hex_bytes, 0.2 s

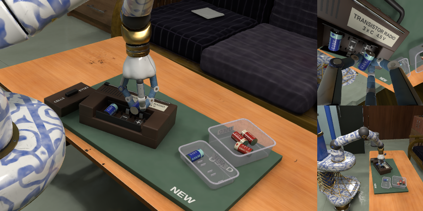R 13 601 960, 14 99 -8, 88 -16 -45, 14, tips 0 -29 147, 7 5 143, -4 6 145. Base. Camera 1164, 5 53 85, 100 -10 0

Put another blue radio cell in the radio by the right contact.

8077E581A8097DB7F4EA98008008008008008007F07FC80D800800800
